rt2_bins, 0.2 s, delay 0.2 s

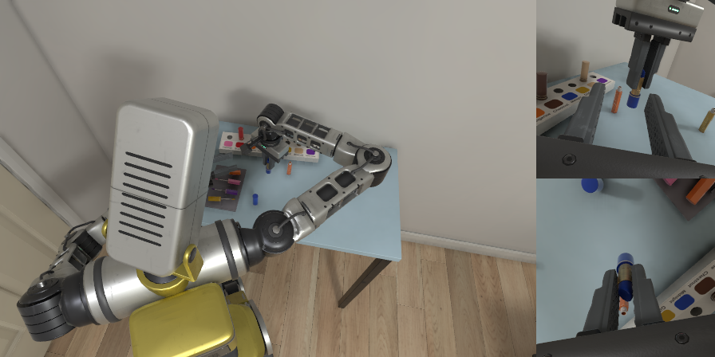R 363 -339 129, 0 -1 -100, 89 46 0, 14. L 393 -223 149, -2 -100 0, -100 2 1, 40. Base. Camera -216 -89 999, 50 -22 -84, -35 -94 3

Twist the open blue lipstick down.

0 134 145 143 127 128 199 231 128 128 128 128 128 128 162 128 128 128
